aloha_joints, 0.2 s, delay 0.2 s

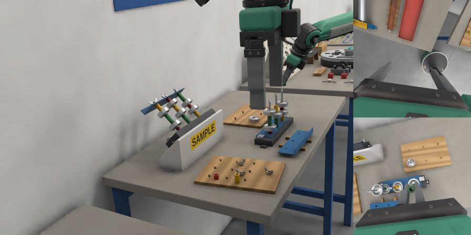R joints 99 78 -107 120 -115 64 55, 556 -422 205, 46 -5 -89, -12 -99 0, 15. L joints 23 110 -5 103 113 -103 10, 392 579 453, 0 0 -100, 0 -100 0, 110. Torso joints 724. Base. Camera 264 1134 611, 43 -84 -32, -90 -43 -10
[0.407, 1.927, -0.094, 1.795, 1.975, -1.806, 0.182, 1.00, 1.723, 1.367, -1.864, 2.088, -2.007, 1.120, 0.955, 0.14, 0.724, 0.000, 0.000, 0.000]

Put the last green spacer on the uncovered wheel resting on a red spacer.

[0.409, 1.927, -0.096, 1.796, 1.975, -1.806, 0.182, 1.00, 1.694, 1.344, -1.870, 2.054, -2.026, 1.088, 0.960, 0.00, 0.724, 0.000, 0.000, 0.000]
